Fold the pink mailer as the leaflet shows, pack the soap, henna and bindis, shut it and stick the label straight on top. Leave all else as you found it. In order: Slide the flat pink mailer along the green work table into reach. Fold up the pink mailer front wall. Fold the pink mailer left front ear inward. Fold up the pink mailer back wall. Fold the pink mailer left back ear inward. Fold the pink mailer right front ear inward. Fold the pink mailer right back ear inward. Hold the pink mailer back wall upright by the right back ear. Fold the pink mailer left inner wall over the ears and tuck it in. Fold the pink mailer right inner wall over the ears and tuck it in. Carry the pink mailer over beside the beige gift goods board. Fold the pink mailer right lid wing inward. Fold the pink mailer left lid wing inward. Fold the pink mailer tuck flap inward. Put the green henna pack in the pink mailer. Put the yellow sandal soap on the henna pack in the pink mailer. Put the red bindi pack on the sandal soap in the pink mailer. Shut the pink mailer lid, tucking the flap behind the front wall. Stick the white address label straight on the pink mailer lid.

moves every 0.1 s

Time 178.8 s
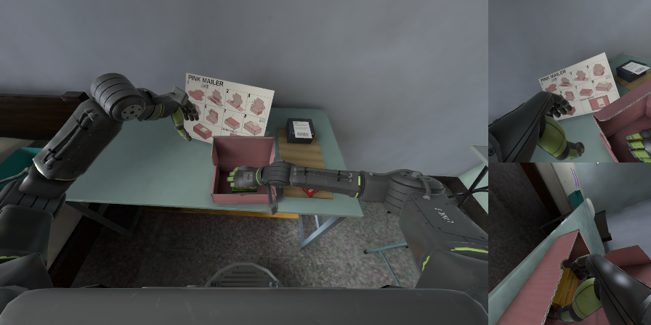C553 R499654336500590543400498505073t515503625i521592626m504592625r487588622l472590609e592591291 L459590350522597510493512401065t515493624i521414625m504413625r487413622l473412610e390584284 E500553

R500504499
R500503499
hold
R501499499
hold
Rt500507500m500496500l500499500
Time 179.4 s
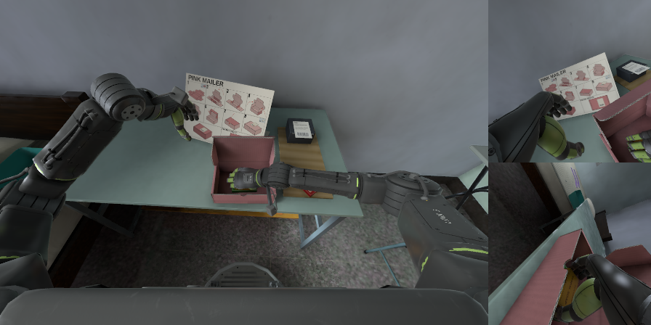C553 R499656336500590543400498505073t515503625i521592626m504592625r487588622l472589609e591591291 L459590350522597510493512401065t515493624i521414625m504413625r487413622l473412610e390584284 E500553

Rt500502500i500499500m500499500
Rt500499500i500501500m500501500r500501500l500502500
Rt500497500i500503500m500503500r500504500
Rt500495500i500505500m500505500r500506500l500503499
Rt500494500i500505500m500506500r500510500l500509496
hold
